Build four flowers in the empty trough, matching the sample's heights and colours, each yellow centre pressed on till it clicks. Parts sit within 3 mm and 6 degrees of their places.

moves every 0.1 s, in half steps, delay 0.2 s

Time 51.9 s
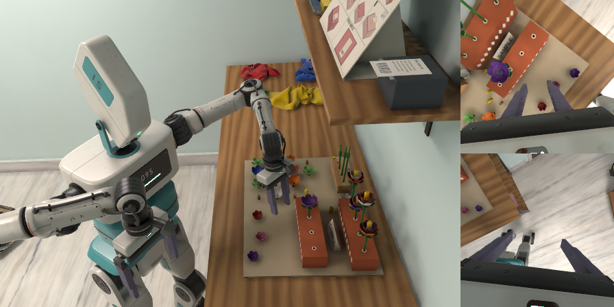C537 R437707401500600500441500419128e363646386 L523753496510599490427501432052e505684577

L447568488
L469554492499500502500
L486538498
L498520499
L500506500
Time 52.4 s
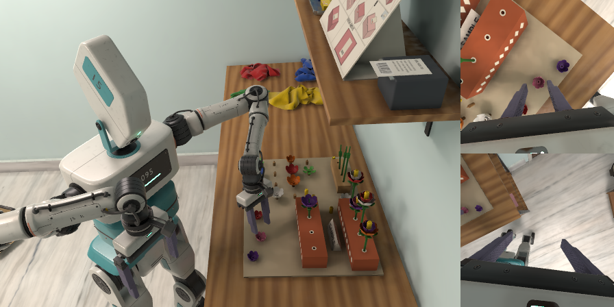C537 R437707401500600500441500419128e363646386 L506772492510599491427501432052e509688570

hold
L500500500
L502502501
L503516499
L501530498
L501534498
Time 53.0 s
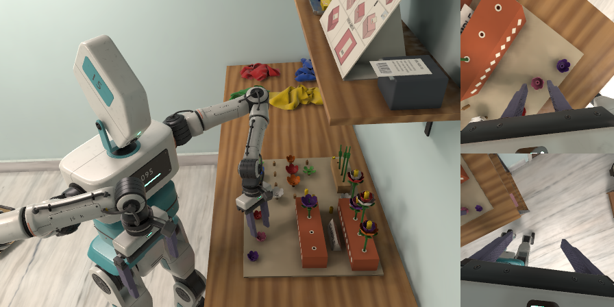C537 R437707401500600500441500419128e363646386 L505776492509599490427500432052e509689570

L501530498
L501516498
hold
hold
L500500500500500500484
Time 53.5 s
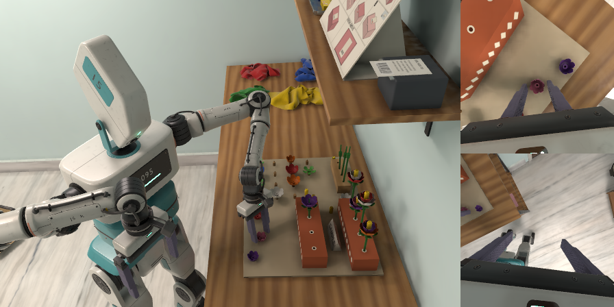C537 R437707401500600500441500419128e363646386 L505783491509599490427500432052e510692568

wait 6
L500500500500500500497
hold
hold
L500486500
L500470500e497482510
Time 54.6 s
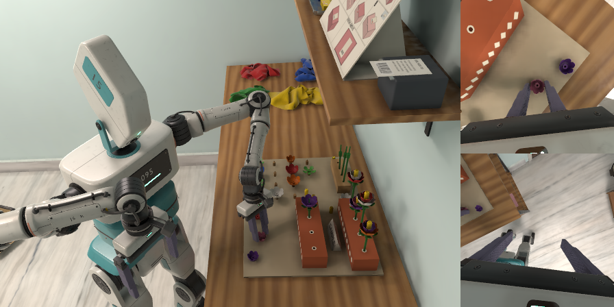C537 R437707401500600500441500419128e363646386 L505783491509599490427500432039e510692568

L502452501e494476511
L508440502e492474512
L529430507
L555428513
L572428518
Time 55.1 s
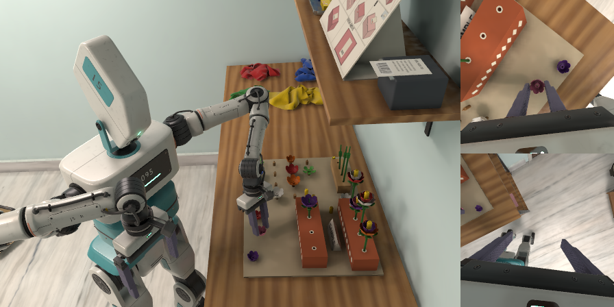C537 R437707401500600500441500419128e363646386 L506773492509599490427500432039e509687570

L578430520
L580430519
L581432521
L585438523
L588446521e500482494
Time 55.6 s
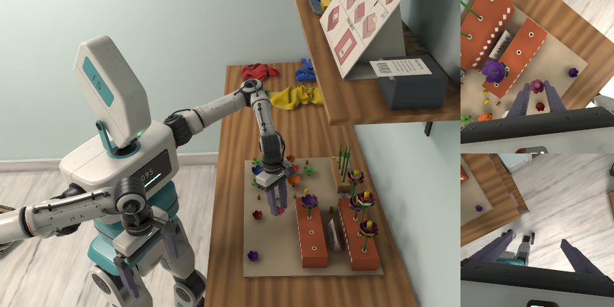C537 R437707401500600500441500419128e363646386 L522756496509599490427500432039e505684577

L580460519
L570476518
L546502512
L523518505
L508516502
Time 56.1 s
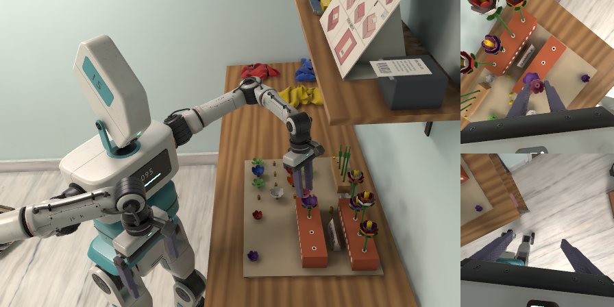C537 R437707401500600500441500419128e363646386 L546741502508599490427499432039e506680575

L502506501
hold
hold
L500502500
L498506499
L498510499
